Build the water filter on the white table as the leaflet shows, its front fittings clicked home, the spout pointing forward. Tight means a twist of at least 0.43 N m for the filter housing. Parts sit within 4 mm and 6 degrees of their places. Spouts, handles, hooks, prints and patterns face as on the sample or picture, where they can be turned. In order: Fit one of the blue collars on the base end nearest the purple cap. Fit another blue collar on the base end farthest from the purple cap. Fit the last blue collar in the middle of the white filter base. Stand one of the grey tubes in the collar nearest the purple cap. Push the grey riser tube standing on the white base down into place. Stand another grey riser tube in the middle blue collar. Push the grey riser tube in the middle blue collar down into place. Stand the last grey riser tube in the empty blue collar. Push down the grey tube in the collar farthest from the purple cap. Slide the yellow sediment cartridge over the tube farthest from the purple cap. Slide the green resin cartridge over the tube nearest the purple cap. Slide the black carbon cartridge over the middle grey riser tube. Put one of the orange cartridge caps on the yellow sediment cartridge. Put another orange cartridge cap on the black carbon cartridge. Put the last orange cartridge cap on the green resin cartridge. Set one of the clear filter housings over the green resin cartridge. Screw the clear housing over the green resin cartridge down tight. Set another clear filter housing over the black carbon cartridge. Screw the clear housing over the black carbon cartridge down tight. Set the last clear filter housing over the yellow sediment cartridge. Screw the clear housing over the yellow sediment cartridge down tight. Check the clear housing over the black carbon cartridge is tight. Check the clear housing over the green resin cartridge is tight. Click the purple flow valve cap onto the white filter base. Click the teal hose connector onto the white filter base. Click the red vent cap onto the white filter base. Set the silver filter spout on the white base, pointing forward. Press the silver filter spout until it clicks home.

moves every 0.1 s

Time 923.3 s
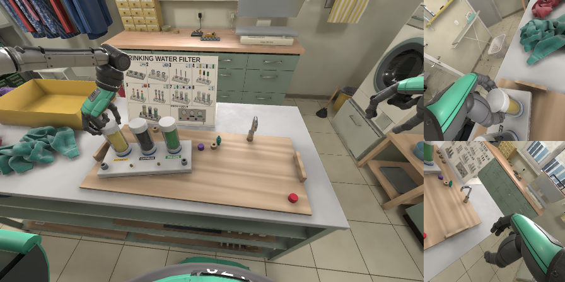C547 R607568326500600500461500592044t515517624i524576625m507576626r490540566l479539560e628533223 L410591352500600501571500570050t515486624i524421625m506421625r490460562l479460556e400522294 E507545

L500499499l500500498
Lr500500497l500500498
hold
Lt501483497i499509499m500508498l500500499
Lt500494500i500503500m500503500r500500501
Lt500501500i500499500m500499500l500500501
Lt500501500
L500500500t500501500i500498500m500498500
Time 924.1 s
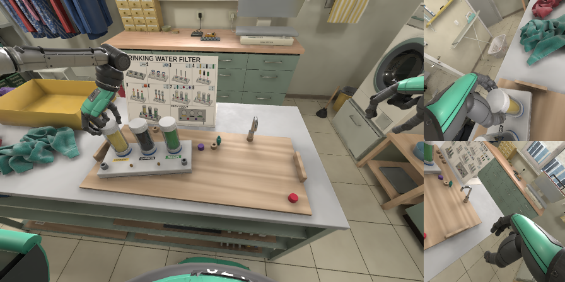C547 R607568326500600500461500592044t515517624i524576625m507576626r490540566l479539560e628533223 L410591351500600501571500570055t515489624i524419625m506419626r490460560l478460554e400522294 E507545

Lt500502500i500497500m500498500
Lt500505500i500494500m500494500r500500501l501500501
Lr500500502l501501502
Lt500502500l501501503
Lr500500502
Lr500500502l500500502
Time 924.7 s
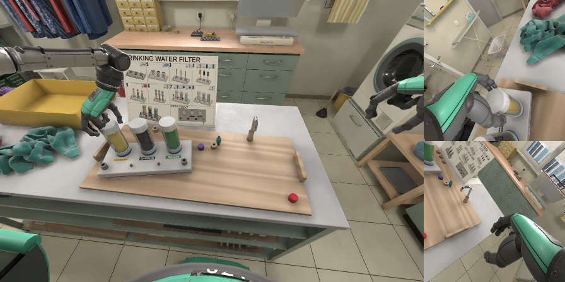C547 R607568326500600500461500592044t515517624i524576625m507576626r490540566l479539560e628533223 L410591351500600501571500570064t515493624i524414625m506414626r490460563l479461557e400522294 E507545

Lr500500502l500500502
L500499500t500497500i499503500m500503500r500500503l500500502
Lt500495500i499505500m500505500
Li500505500m500505500
Lt500496500i500505500m500505500
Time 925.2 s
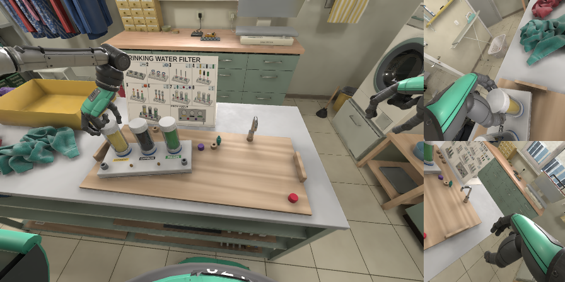C547 R607568326500600500461500592044t515517624i524576625m507576626r490540566l479539560e628533223 L410591352500600501571500570056t515489625i523418625m506418626r490460566l479461559e400522294 E507545

Lt500496500i500505500m500505500
Lt500501500i500505500m500505500
Lt500496500i500502500m500502499
Lt501487498i499505499m500505498r500500498l500499498
Lt501478497i499508499m500508498r500500497l501500497
Lt501477497i499510499m500510498
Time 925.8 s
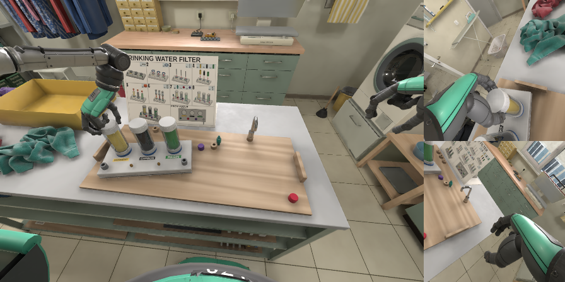C547 R607568326500600500461500592044t515517624i524576625m507576626r490540566l479539560e628533223 L410591352500600501571499570051t515487624i524420625m506421625r491460565l479461558e400522294 E507545

Lt501477496i499512498m500512497r500500497l501500497
Lr500500497
Ll500500498
Li499512499r499500497l500500498
hold
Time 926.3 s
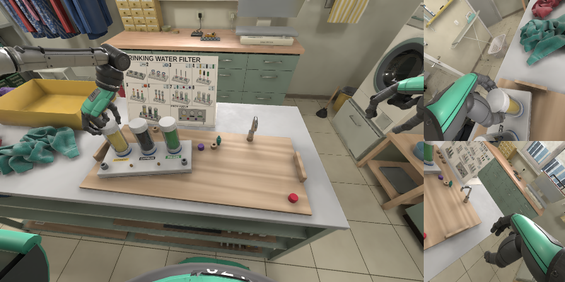C547 R607568326500600500461500592044t515517624i524576625m507576626r490540566l479539560e628533223 L410591352500600501571499570050t515486624i524421625m506421625r491460561l479461554e400522294 E507545

Lt501483497i499509499m500509498r500500498
Lt500494500i499503500m500503500r500500501
Lt500501500i500499500m500499500l500500501
L500500500t500501500r500500502
Lt500501500i500498500m500498500
Lt500502500i500498500m500498500
Lt500505500i500494500m500494500r500500501l501500501
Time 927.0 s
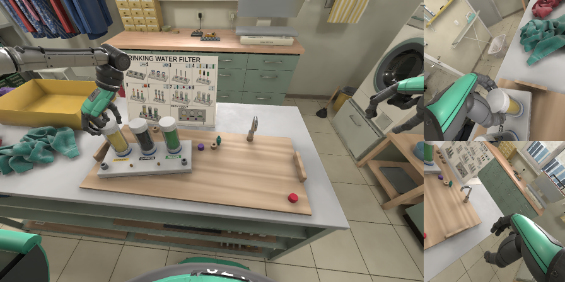C547 R607568326500600500461500592044t515517624i524576625m507576626r490540566l479539560e628533223 L410591352500600501571500570057t515490624i524418626m506418625r490460561l479461555e400522294 E507545

Lt500504500i500495500m500495500r500500502l500500502
Lr500499503l500500503
Lr500499503l500500503
Lr500500502
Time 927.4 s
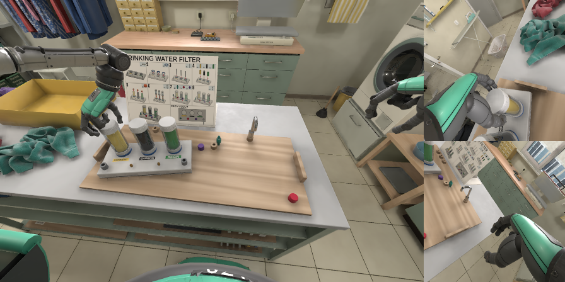C547 R607568326500600500461500592044t515517624i524576625m507576626r490540566l479539560e628533223 L410591352500600501571500570064t515493624i524414626m506414625r491460565l479461558e400522294 E507545

Lr500500502l500500502
Lt500497500i500502500m500503500
Lt500495500i500505500m500505500
Lm500505500
Lt500495500i500505500m500505500
Lt500496500i500505500m500505500
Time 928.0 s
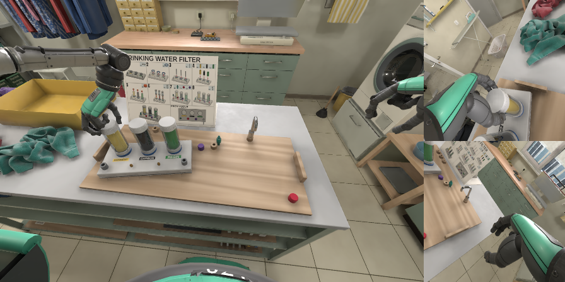C547 R607568326500600500461500592044t515517624i524576625m507576626r490540566l479539560e628533223 L410591352500600501571500570053t515488625i524420626m506420626r491460566l478461559e400522294 E507545

Lt500501500i500505500m500505500
Lt500497500i499502500m500502500
L500499500t500488499i499505500m500505499r500500498l501500498
Lt501478497i499508499m500508498r500500497
Lt501477496i499510498m500510497l501500497
Lt502477496i499512498m500512497r500500497
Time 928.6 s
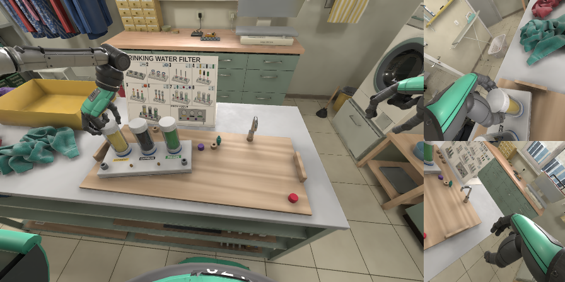C547 R607568326500600500461500592044t515517624i524576625m507576626r490540566l479539560e628533223 L410591351500600501571500570051t515486624i524421625m506421625r491460563l479461557e400522294 E507545

Lr500500497l500500498
Ll500500498
Lt501477496r499500497l500500498
hold
Lt501483498i499509499m500509498r500500498l500500499
Lt500494500i500503500m500503500r500500501
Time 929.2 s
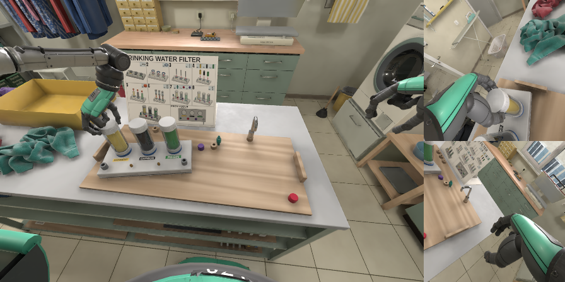C547 R607568326500600500461500592044t515517624i524576625m507576626r490540566l479539560e628533223 L410591352500600501571500570052t515487625i524421625m506421626r490460559l479460554e400522294 E507545

Lt500501500i500499500m500499500l500500501
L500500500t500501500i500499500m500499500
Lt500501500i500498500m500498500r500500501
Lt500502500i500498500m500498500
Lt500505500i500494500m500494500r500500501l501500501
Lr500500502l500500502
Lt500502500l501501502
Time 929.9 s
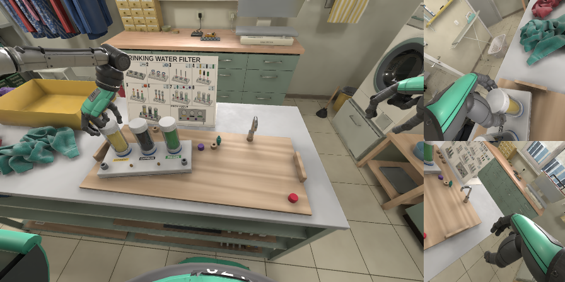C547 R607568326500600500461500592044t515517624i524576625m507576626r490540566l479539560e628533223 L410591352500600501571500570063t515492625i524415626m506415626r490460562l479461556e400522294 E507545

Li499499500r500500502l500501502
Lr500500502l500500502
Lr500500502l500500502
L500499499t500498500i500502500m500503500r500499503l500500502
Lt500496500i500505500m500505500
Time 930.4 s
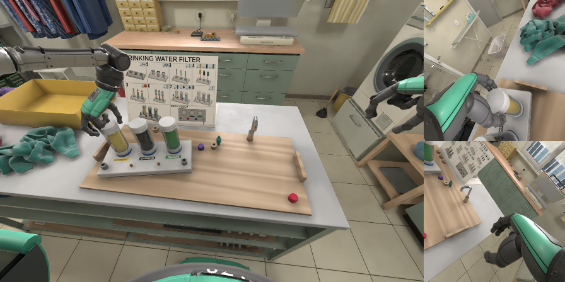C547 R607568326500600500461500592044t515517624i524576625m507576626r490540566l479539560e628533223 L410591351500600501571500570062t515492625i524414625m506415626r490460565l478461559e400522294 E507545

Lt500496500m500505500
Lt500496500i500505500m500505500
Lt500496500i500505500m500505500
Lt500501500i500505500m500505500
Lt500500499i500501500m500501500
Lt500491500i500503500m500504499r500500499l501499499
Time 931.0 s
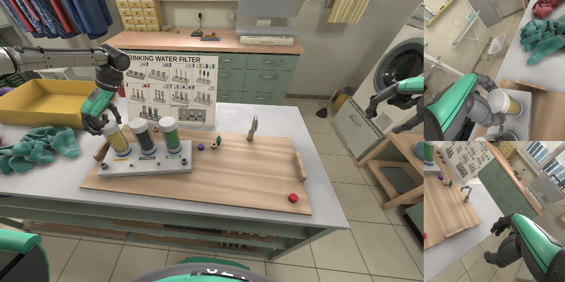C547 R607568326500600500461500592044t515517624i524576625m507576626r490540566l479539560e628533223 L410591351500600501571500570054t515490624i524420626m506421626r490459566l478461560e400522294 E507545

Lt501481498i499506499m500507498r500500497l501500497
Lt501476497i499510499m500510497
Lt501478496r500500497l501500497
Lt502477496i499513498m500512497r500500497l501499497
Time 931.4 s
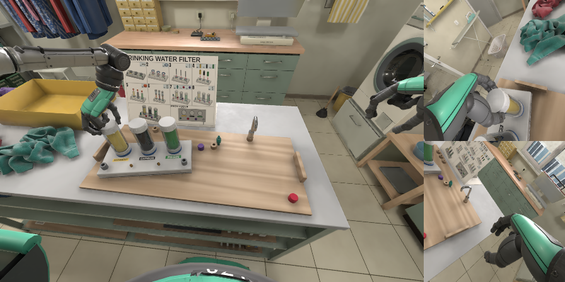C547 R607568326500600500461500592044t515517624i524576625m507576626r490540566l479539560e627533223 L410591351500600501571500570051t515487624i524421626m506421625r490459563l479461556e400522294 E507545

hold
Lr500500497l500500498
Lr499500497l500500498
Lt501483498i499509499m500509498r500500498
Lt500494500i500503500m500503500r500500501l501500500
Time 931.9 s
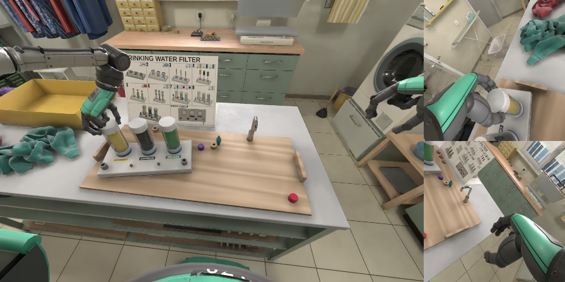C547 R607568326500600500461500592044t515517624i524576625m507576626r490540566l479539560e628533223 L410591351500600501571499570052t515488625i524421626m506421626r491460560l479460553e400522294 E507545

L500500500t500501500i500499500m500499500l500500501
Lt500501500i500499500m500499500
Lt500501500i500498500m500498500l500500501
Lt500502500i500498500m500498500
Lt500505500i500494500m500493500r500500501l501500501
Lr500500502l500500502
Lt500502500m500496500l500500504
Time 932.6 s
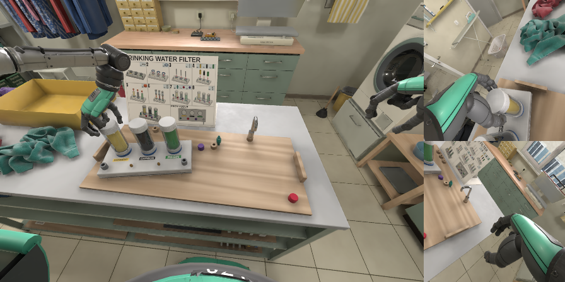C547 R607568326500600500461500592044t515517624i524576625m507576626r490540566l479539560e628533223 L410591351500600501571500570064t515493625i524414626m506414626r491460562l479460556e400522294 E507545

Lr500500502
Lr500500502l500500502
Ll500500502
Lt500498500i499502500m500503500r499500503
L500499500t500496500i499505500m500505500
Lm500505500
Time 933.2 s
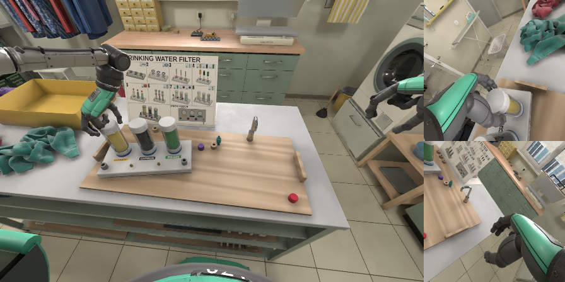C547 R607568326500600500461500592044t515517624i524576625m507576626r490540566l479539560e628533223 L410591351500600501571500570061t515491625i524415626m506416626r490460566l479461560e400522294 E507545

Lt500496500i500505500m500505500
Lt500496500i500505500m500505500
Lt500496500i500505500m500505500
Lt500497500i500501500m500502500
Lt501489499i500505499m500505498r500500498l500500498
Lt501480497i499508499m500509497r500500497
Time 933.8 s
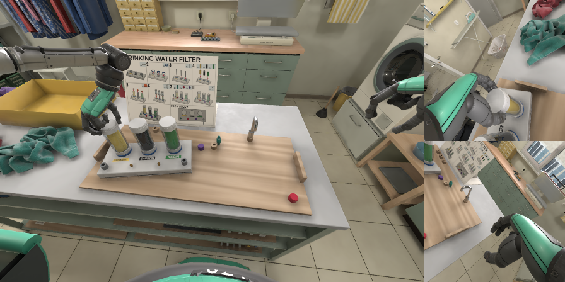C547 R607568326500600500461500592044t515517624i524576625m507576626r490540566l479539560e628533223 L410591351500600501571500570052t515488625i524420625m506421625r490460565l478460559e400522294 E507545

Lt501478496i499510498m500510497l501500497
Lt501477496i499512498m500512497r500500497
Lr500500497l501499498
Ll501500498
Lr500500497l500500498
hold
Lt501483498i499509499m500509498l500500499
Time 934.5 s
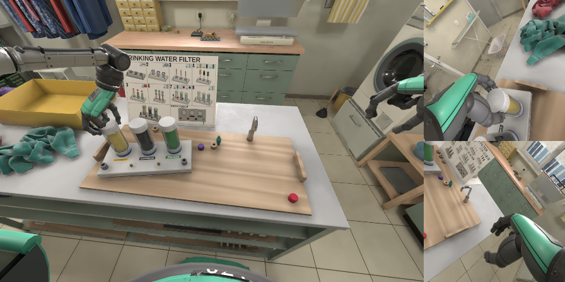C547 R607568326500600500461500592044t515517624i524576625m507576626r490540566l479539560e628533223 L410591351500600501571500570051t515486624i524421625m506421625r490460560l478460554e400522294 E507545

Lt500494500i500503500m500503500r500500501
Lt500501500i500499500m500499500l501500501
L500500500t500501500i500499500m500499500
Lt500501500i500498500m500498500
Lt500502500i500498500m500498500
Lt500505500i500494500m500494500r500500501l500500501
Li500496500r500500502l500500502
Lt500503500
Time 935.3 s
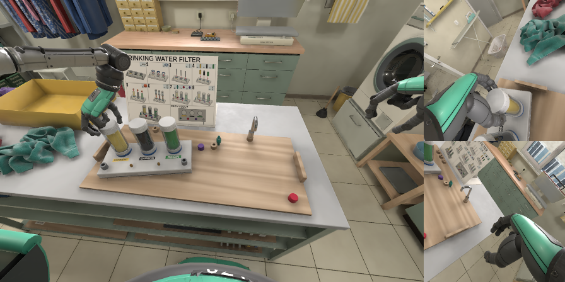C547 R607568326500600500461500592044t515517624i524576625m507576626r490540566l479539560e628533223 L410591352500600501571500570063t515492625i524415625m506415625r490460562l479460556e400522294 E507545

Lr500500502l500500502
Lr500500502l500500502
Lt500499500r500500502
Lt500497500i500503500m500503500r500500502l500501502
Lt500495500i500506500m500505500
Lm500505500
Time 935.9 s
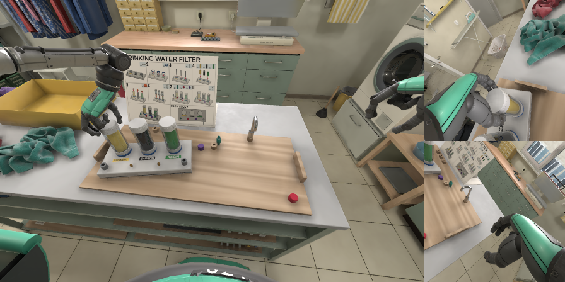C547 R607568326500600500461500592044t515517624i524576625m507576626r490540566l479539560e628533223 L410591352500600501571500570058t515490625i524418625m506417625r490460566l478461560e400522294 E507545

Lt500496500i500505500m500505500
Lt500496500i500505500m500505500l501500500
Lt500501500i499500500m500505500
L500499500t500497500i499502500m500502500
Lt501488499i499505500m500505499r500499498l500499498
Lt501479497i499510499m500508498r500500497l500500497
Lt501478496i499511498m500510497l501500497
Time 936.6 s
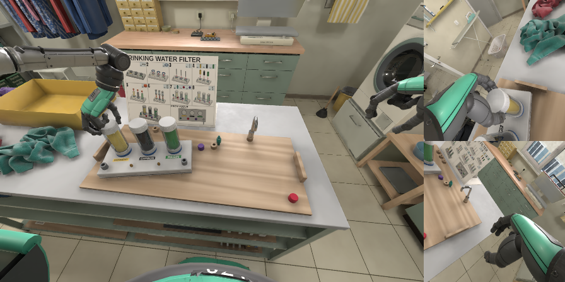C547 R607568326500600500461500592044t515517624i524576625m507576626r490540566l479539560e628533223 L410591351500600501571500570051t515487624i524421626m506421626r490460564l479461558e400522294 E507545

Lt501477496i499513498m500512497r500500497l501500497
Lr500500497
Ll500500498
Lr500500497l500500498
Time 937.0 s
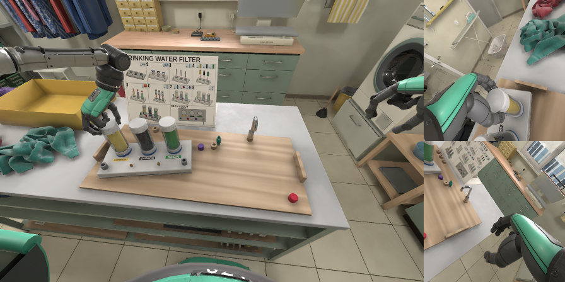C547 R607568326500600500461500592044t515517624i524576625m507576626r490540566l479539560e628533223 L410591351500600501571500570050t515487624i524421625m506422625r490460560l479461555e400522294 E507545

hold
Lt501483498i499510499m500509498
Lt500494500i500503500m500503500r500500501
L500500500t500501500i500499500m500499500l500500501
Lt500501500i500499500m500499500
L500500500t500501500i500498500m500498500
Lt500502500i500498500m500498500
Lt500505500i500494500m500494500r500500501l500500501
Lr500500503l500500502
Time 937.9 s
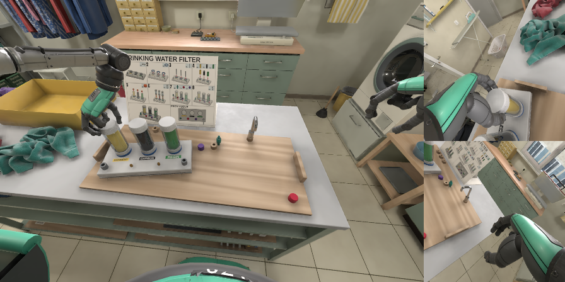C547 R607568326500600500461500592044t515517624i524576625m507576626r490540566l479539560e628533223 L410591352500600501571500570058t515490625i524417625m506418626r491460560l479461555e400522294 E507545

Lt500503500i499497500r500499504l500500503
hold
Lr500500502
Lt500499500r499500502l500500502
Lt500497500i500503500m500503500
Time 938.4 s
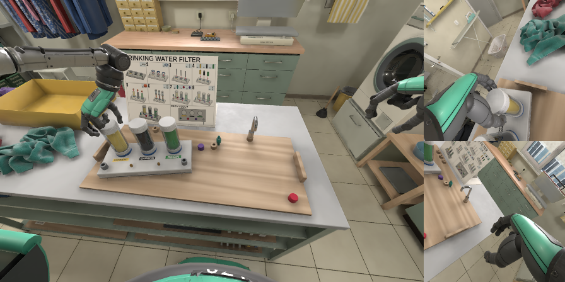C547 R607568326500600500461500592044t515517624i524576625m507576626r490540566l479539560e628533223 L410591352500600501571500570064t515493625i523414625m506414626r490460565l478461559e400522294 E507545

L500499500t500495500i500505500m500505500l501500502
Lm500505500r500500501
Lt500496500i500505500m500505500
Lt500496500i500505500m500505500
Lt500496500i500505500m500505500
Li500502500m500502499
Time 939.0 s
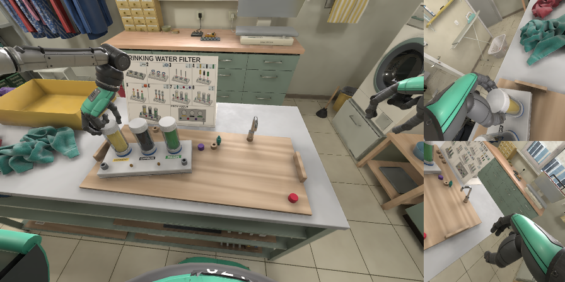C547 R607568326500600500461500592044t515517624i524576625m507576626r490540566l479539560e628533223 L410591352500600501571500570053t515489625i524420626m506421626r490460566l479461560e400522294 E507545

Lt501488498i500505499m500505498r500500497l500500498
Lt501479497i499509499m500509497
Lt501478497i499510499m500510498r500500497l501500497
Lt501478496i499512498m500512497r500500497l501500497
Lr500500497
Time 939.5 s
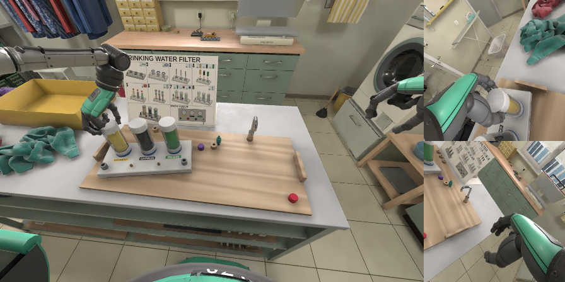C547 R607568326500600500461500592044t515517624i524576625m507576626r490540566l479539560e628533223 L410591352500600501571500570051t515486624i524421625m506421625r490460563l479461557e400522294 E507545

Lr500500497l500500498
Lt501478496r500500497l500500498
hold
Lt501483498i499509499m500509498
Lt500494500i500503500m500503500r500500501
Lt500501500i500499500m500499500l500500501
L500500500t500501500i500499500m500499500
Lt500501500i500498500m500498500
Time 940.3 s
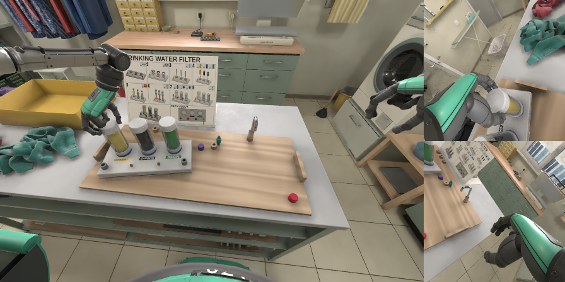C547 R607568326500600500461500592044t515517624i524576625m507576626r490540566l479539560e628533223 L410591352500600501571500570055t515489624i524419625m506419625r490460560l478460555e400522294 E507545

Lt500502500i500498500m500498500
Lt500505500i500494500m500494500r500500501l501500501
Li500495500r500500502l500500502
Lt500503500r500499504l500500503
hold
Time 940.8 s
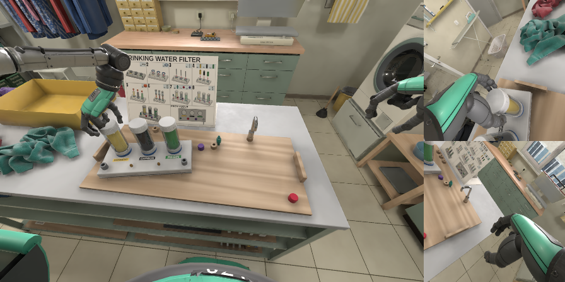C547 R607568326500600500461500592044t515517624i524576625m507576626r490540566l479539560e628533223 L410591352500600501571500570065t515493624i524414625m506414625r490460563l478461557e400522294 E507545

Lr500500502
Lt500499500r500500502l500500502
Lt500497500i499503500m501503500
Lt500495500i499505500m501505500
Lt500495500i500505500
Lt500495500i500505500m500505500
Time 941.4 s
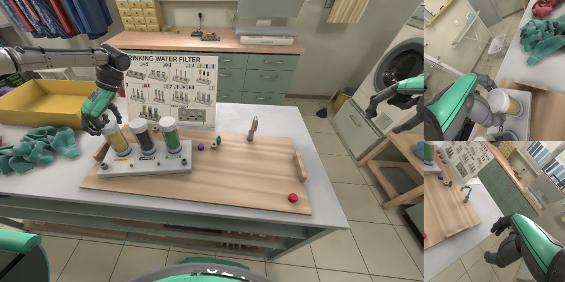C547 R607568326500600500461500592044t515517624i524576625m507576626r490540566l479539560e628533223 L410591352500600501571500570057t515489624i524418625m507418625r490460566l478461559e400522294 E507545

Lt500496500i500505500m500505500
Lt500501500i500505500m500505500
Lt500496500i500502500m500502500
L500499500t501486499i499505500m500505499r500500498l501500498
Lt501477497i499508499m499508498r500500497
Lt501477496i499510498m499509497l501499497
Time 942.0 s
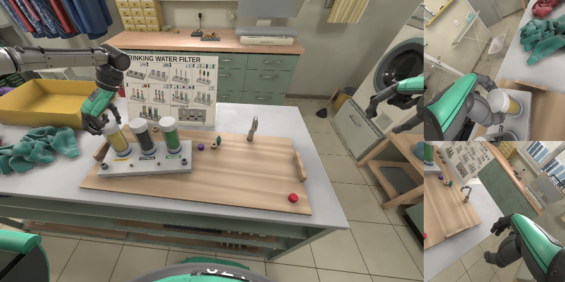C547 R607568326500600500461500592044t515517624i524576625m507576626r490540566l479539560e628533223 L410591352500600501571499570051t515487625i524421626m506421626r490460564l479460558e400522294 E507545

Lt502477496i499512498m500512497r500500497
Lm500512497r500500497l501500498
Ll500500498
Lr500500497l500500498
hold
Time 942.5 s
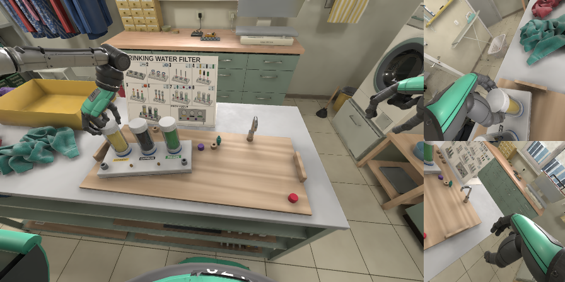C547 R607568326500600500461500592044t515517624i524576625m507576626r490540566l479539560e628533223 L410591352500600501571499570050t515486624i524421625m506421625r490460560l479460554e400522294 E507545

Lt501483497i499509499m500509498l500500499
Lt500494500i500503500m500503500r500500501
Lt500501500i500499500m500499500l500500501
Lt500501500
L500500500t500501500i500498500m500498500
Lt500502500i500497500m500498500
Lt500505500i500494500m500494500r500500501l500500501
Lt500504500i500496500m500495500r500500502l500500502
